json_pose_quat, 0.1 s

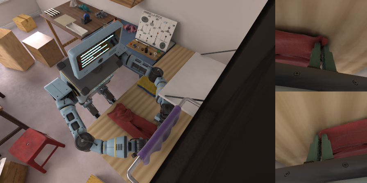R 639 -86 798, -1 37 -93, -100 -3 0, 5. L 633 49 798, 3 -37 -93, 100 5 1, 6. Base. Camera 809 -341 1854, -40 43 -81, 77 64 -4
{"right": {"position": [0.639, -0.086, 0.798], "rotation": [0.131, -0.705, 0.683, 0.135], "gripper": 0.005}, "left": {"position": [0.633, 0.049, 0.798], "rotation": [0.141, 0.677, 0.711, -0.128], "gripper": 0.006}, "base": [0.000, 0.000, 0.000]}

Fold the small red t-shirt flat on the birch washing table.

{"right": {"position": [0.637, -0.086, 0.799], "rotation": [0.135, -0.705, 0.684, 0.130], "gripper": 0.000}, "left": {"position": [0.631, 0.049, 0.799], "rotation": [0.143, 0.676, 0.712, -0.123], "gripper": 0.007}}
